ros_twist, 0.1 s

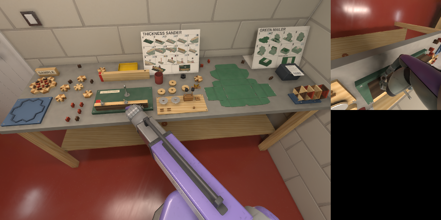R 512 531 44, 90 -2 -43, -29 71 -64, 0, tips 16 34 122, 17 61 122, 7 32 70, -8 28 65, -17 31 56. Base. Camera 26 198 780, 57 20 -80, 33 -94 0

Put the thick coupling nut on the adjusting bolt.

twist: {linear: {x: 0.000, y: 0.000, z: 0.000}, angular: {x: 0.00, y: 0.00, z: 0.00}}
gripper: {position: 0.000}
thumb: {thumb_x: 0.000, thumb_y: 0.000, thumb_z: 0.000}
index: {index_x: 0.000, index_y: 0.000, index_z: 0.000}
middle: {middle_x: 0.000, middle_y: 0.000, middle_z: 0.000}
ring: {ring_x: 0.000, ring_y: 0.000, ring_z: 0.000}
little: {little_x: 0.000, little_y: 0.000, little_z: 0.000}
cmd_vel: {linear: {x: 0.000, y: 0.000}, angular: {z: 0.00}}
